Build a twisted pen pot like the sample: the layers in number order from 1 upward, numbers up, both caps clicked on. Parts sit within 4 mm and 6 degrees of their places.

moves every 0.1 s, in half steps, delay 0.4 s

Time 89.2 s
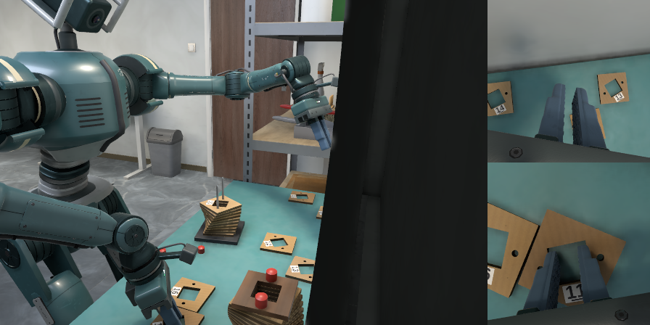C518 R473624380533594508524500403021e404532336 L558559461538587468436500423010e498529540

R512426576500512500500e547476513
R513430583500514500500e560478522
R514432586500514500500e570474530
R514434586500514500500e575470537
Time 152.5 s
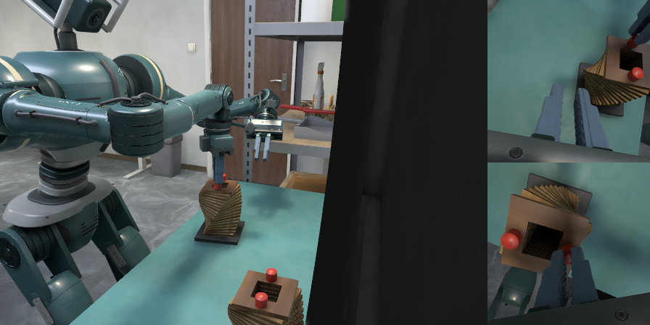C518 R487580460499600500534500406017e459529392 L517576487487568428401500517023e468559573

R420476463499500502532
R439486470
R464492483
hold
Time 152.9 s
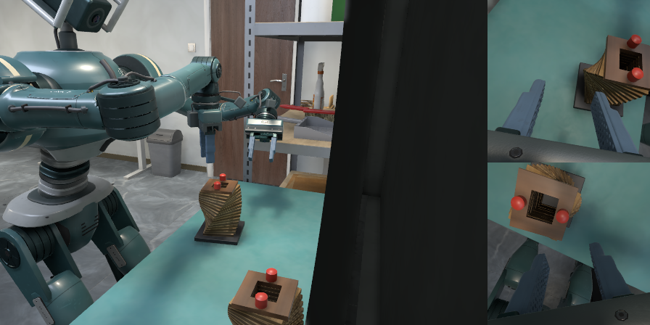C518 R476565455500600500534500406053e456519382 L517575487487568428401500517059e468559573

L500502500
hold
hold
hold
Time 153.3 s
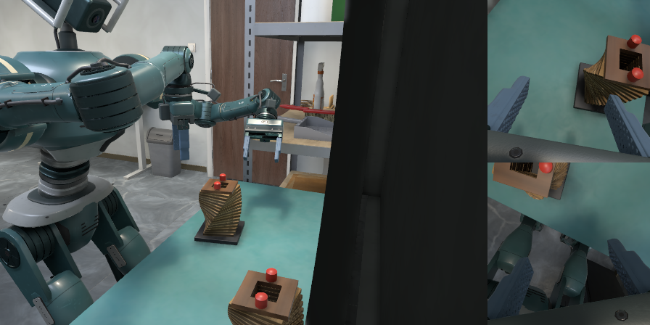C518 R465562450499600500534500406080e453518377 L516575487487568428401500517080e468559573

hold
R500500500
hold
hold
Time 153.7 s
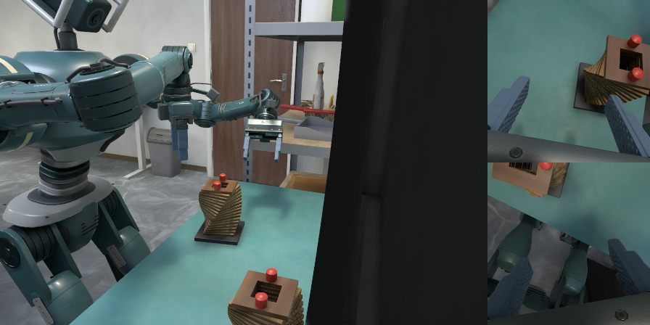C518 R465562450499600500534500406080e454518377 L516576487487568428401500517080e468559573

hold
hold
hold
hold
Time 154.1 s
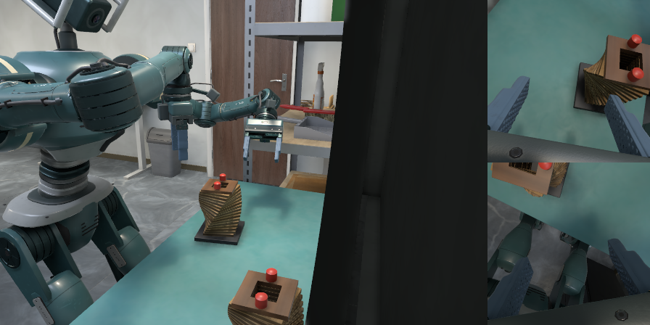C518 R465562450499600500534500406080e454518377 L516576487487568428401500517080e468559573

hold
hold
hold
hold
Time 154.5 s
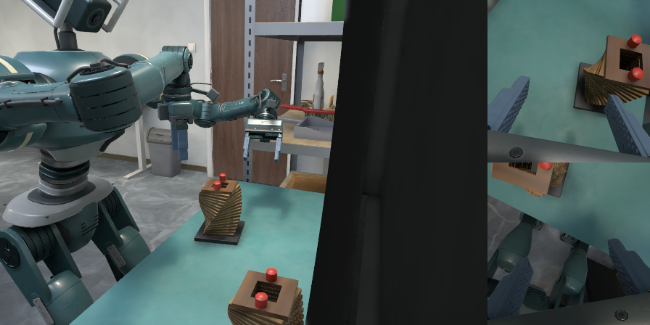C518 R465562450499600500534500406080e454518377 L516576487487568428401500517080e468559573

done
